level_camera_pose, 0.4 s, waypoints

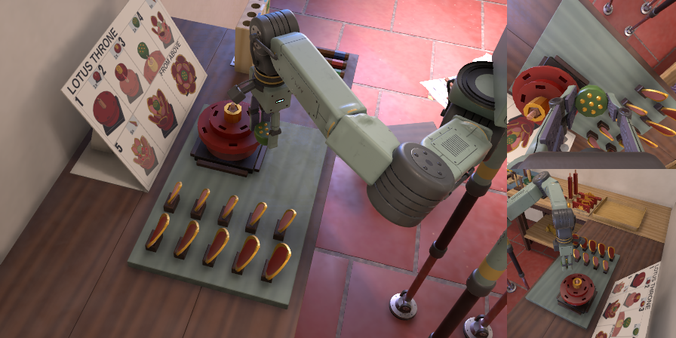R 66 808 787, 1 100 0, 42 -1 -91, 49. Base. Camera 971, 4 76 64, 100 -5 0
R517702447501600500542499409049 B500500500

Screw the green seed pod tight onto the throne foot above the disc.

R505694460500600500596500473040
